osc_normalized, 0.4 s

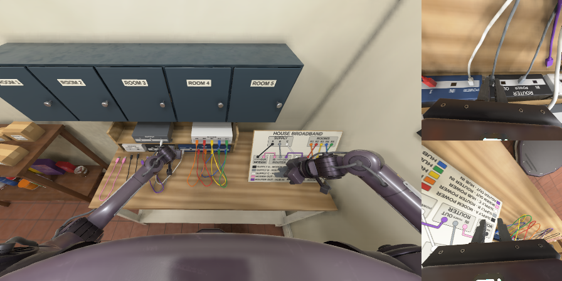R 404 -310 183, 32 32 -89, -70 72 0, 25. L 581 219 66, 57 11 -81, -1 99 13, 11. Base. Head 0 52. Camera 130 -1 769, 61 0 -79, 0 -100 0

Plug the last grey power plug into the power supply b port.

[0.000, 0.000, 0.000, 0.000, 0.000, 0.000, 0.55, -0.137, 0.137, 0.523, -0.037, -0.003, -0.003, 1.00, 0.000, 0.000, 0.000, 0.000, 0.000]
